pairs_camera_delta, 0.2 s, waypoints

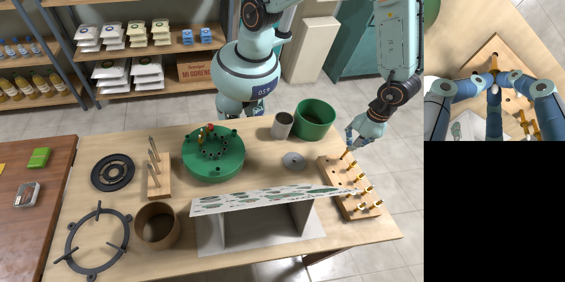R 503 15 789, 2 60 80, 41 73 -56, 4, tips 0 -10 146, 9 5 146, -9 5 146. Base. Camera 766, -1 -61 -80

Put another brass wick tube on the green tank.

position x=-25 y=-14 z=-19 rotation rx=+0.1 ry=+1.0 rz=+1.9 grip=-3 thumb thumb_x=+0 thumb_y=+14 thumb_z=-8 index index_x=-18 index_y=-10 index_z=-13 middle middle_x=+18 middle_y=-10 middle_z=-13 | base forward=+0 left=+0 turn_left=+0.0
